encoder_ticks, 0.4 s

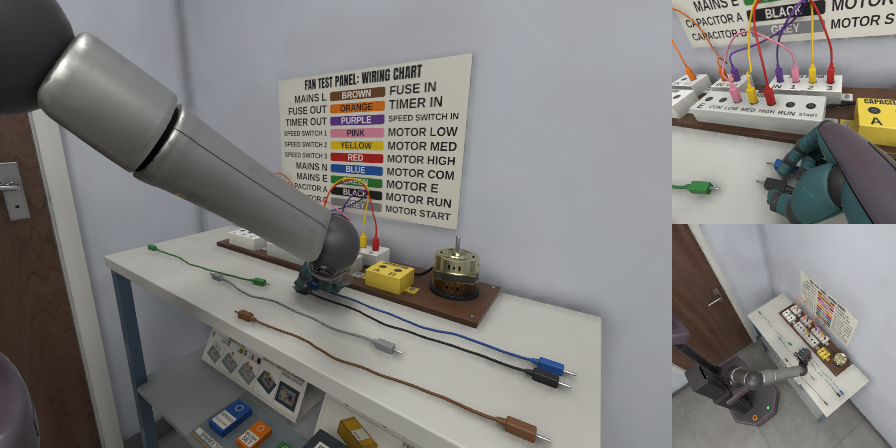R joints 66 43 41 95 41 45 -49, 553 -129 27, 1 69 -72, 100 -1 0, 8, tips 15 31 124, 15 63 125, 6 44 74, -10 40 66, -22 39 59. Torso joints 535. Base. Camera 107 -543 302, 77 59 -25, 60 -80 0
2796,2537,2511,3126,2510,2557,1489,8,15,31,124,15,63,125,6,44,74,-10,40,66,-22,39,59,535,0,0,2048

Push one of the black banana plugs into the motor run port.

2792,2554,2508,3127,2511,2544,1481,7,15,30,124,15,63,125,6,44,74,-10,40,66,-21,39,59,535,0,0,2048
